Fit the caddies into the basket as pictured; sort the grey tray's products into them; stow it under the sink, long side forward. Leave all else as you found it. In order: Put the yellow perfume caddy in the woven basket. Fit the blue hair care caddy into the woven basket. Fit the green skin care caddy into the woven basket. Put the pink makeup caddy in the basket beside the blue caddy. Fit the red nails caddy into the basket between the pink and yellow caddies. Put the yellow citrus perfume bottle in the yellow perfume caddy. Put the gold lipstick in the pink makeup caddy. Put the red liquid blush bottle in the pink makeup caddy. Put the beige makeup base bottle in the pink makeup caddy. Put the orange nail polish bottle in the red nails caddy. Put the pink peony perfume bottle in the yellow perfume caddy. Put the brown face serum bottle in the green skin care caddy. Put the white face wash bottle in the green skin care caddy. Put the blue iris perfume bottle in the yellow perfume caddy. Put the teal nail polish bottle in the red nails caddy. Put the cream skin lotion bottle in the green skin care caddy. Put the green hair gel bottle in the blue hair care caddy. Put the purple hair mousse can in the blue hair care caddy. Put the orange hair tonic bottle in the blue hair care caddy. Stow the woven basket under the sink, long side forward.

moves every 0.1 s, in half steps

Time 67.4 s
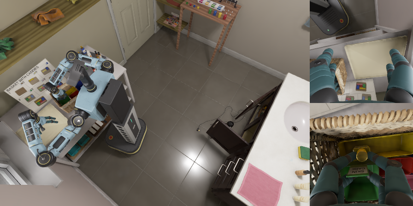C564 R277835431489598514577500563017t519485631i519518631m481506628r481494627e333752475 L288796348497600504424500435112t519566631i519434631m481434631r481566631e329759283

Rt500497500i500503500m500503500r500497500
Rt500495500i500505500m500505500r500495500
Rt500493500i500507500m500511502r500490502
Rt500495500i500503500m500512503r500489503
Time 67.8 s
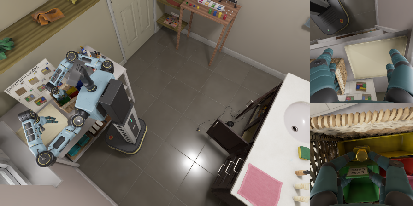C564 R277835431489598514577500563027t519479631i519523632m481511628r481488628e333752475 L288796348497600504424500435112t519566631i519434631m481434631r481566631e329759283

Rt500498500i500500499m500510503r500490503
Rm500506502
Rm500504501r500496501
Ri500499500
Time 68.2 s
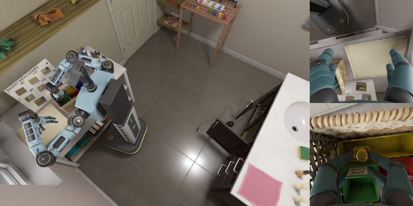C564 R277835431489598514577500563029t519477631i519523631m481522631r481479631e333752475 L288796348497600504424500435112t519566631i519434631m481434631r481566631e329759283

hold
hold
R503476502r500499500
R503450502t500497500i500503500m500503500r500496500
R502414501500498500500
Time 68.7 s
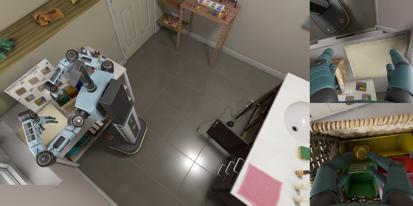C564 R277830432488598514577500564032t519476631i519524631m481523631r481477631e334750475 L288796349497600504424500435112t519566631i519434631m481434631r481566631e329759283

R503392507
R506388528502496501500
R509402555502494501500m500501500
R511436589503492502500
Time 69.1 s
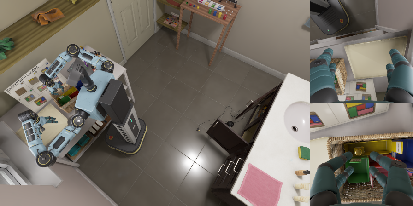C564 R278812437487598514575500566035t519474631i519525631m481525631r481475631e338741480 L288796348497600504424500435112t519566631i519434631m481434631r481566631e329759283

R511470615503492502500e545478572
R514492629503492502500
R515498632503492502500
R517498633503492502500
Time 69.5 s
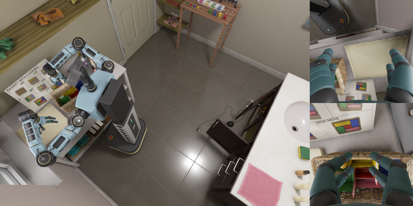C564 R280809460485598515572501570035t519474631i519526631m481525631r481475631e347739494 L288796349497600504424500435112t519566631i519434631m481434631r481566631e329759283

R515498632503492502500
R515500632503490502500
R515500632505490503500
R515500632505490503500e558510550
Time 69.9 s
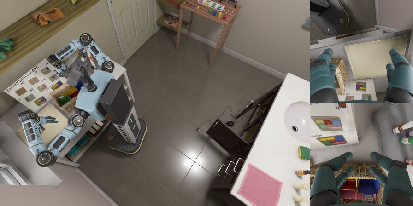C564 R282809483482597516567501574035t519474631i519526631m481525631r481475631e358741507 L288796349497600504424500435112t519566631i519434631m481434631r481566631e329759283

R516500630505490503500
R516498630504490505500
R515498632504490505500
R515498632505490503500
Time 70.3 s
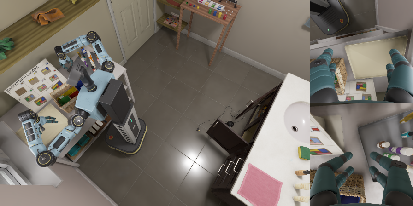C564 R284809507478596516562501578035t519474631i519526631m481525631r481475631e369744515 L288796349497600504424500435112t519566631i519434631m481434631r481566631e329759283

R516500630505490503500
R514500629504490505500
R516500630504490505500e528514515
R516500630504490505500
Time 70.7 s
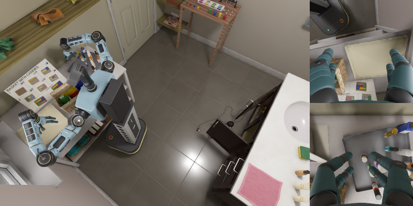C564 R286810530475595516557501582035t519474631i519526631m481525631r481475631e376748519 L288796349497600504424500435112t519566631i519434631m481434631r481566631e329759283

R514500629504492505500
R514506629505492503500
R513520623503492502500
R511548608503494502500
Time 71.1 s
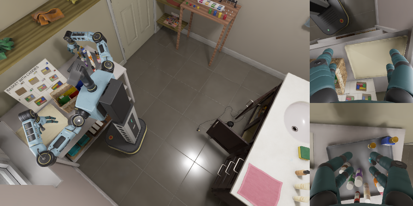C564 R289812553473595516553500585035t519474631i519526631m481525631r481475631e377751520 L288796349497600504424500435112t519566631i519434631m481434631r481566631e329759283

R508574585502494504500
R507582554
R505574526503496502500
R503546507
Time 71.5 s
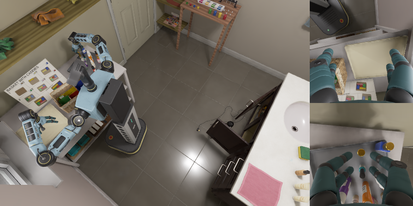C564 R290825563471594516550500587035t519474631i519526631m481525631r481475631e373758520 L288796349497600504424500435112t519566631i519434631m481434631r481566631e329759283

R501520498
hold
hold
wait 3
R500498496
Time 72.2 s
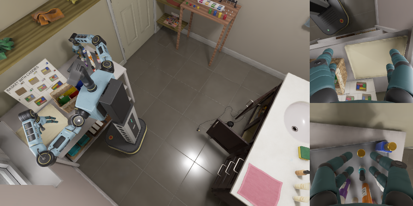C564 R290827562471594517550500587035t519474631i519526631m481525631r481475631e373759520 L288796349497600504424500435112t519566631i519434631m481434631r481566631e329759283

hold
R500498496
hold
hold
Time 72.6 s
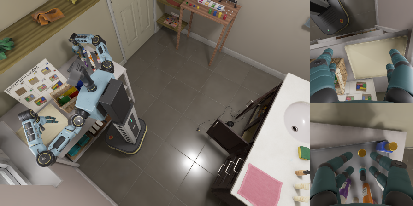C564 R289827562471594517550500587035t519474631i519526631m481525631r481475631e373759520 L288796349497600504424500435112t519566631i519434631m481434631r481566631e329759283

hold
R502520501499502502500
R501540503
R501554503
R502550501502500501500t500507500i500494500m500494500r500506500
